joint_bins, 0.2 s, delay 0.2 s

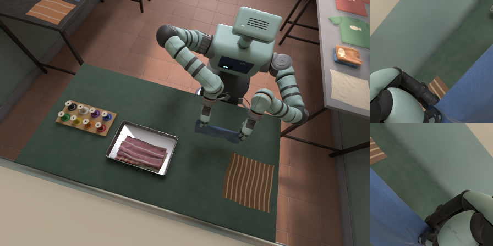R joints 142 60 -107 109 -117 75 -119, 574 -97 974, 0 0 -100, 100 -3 0, 0, tips 13 36 102, 18 46 105, 5 47 104. L joints 92 45 -39 107 104 -135 113, 579 87 975, 1 0 -100, -100 4 -1, 0, tips 10 -38 102, 19 -43 104, 8 -48 106. Torso joints 120. Base. Camera 962 -149 1754, -42 -4 -91, -26 96 8

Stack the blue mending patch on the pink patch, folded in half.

128 128 128 128 128 128 128 0 128 128 128 128 128 128 128 128 128 128 128 128 128 128 128 128 0 128 128 128 128 128 128 128 128 128 128 132 78 128
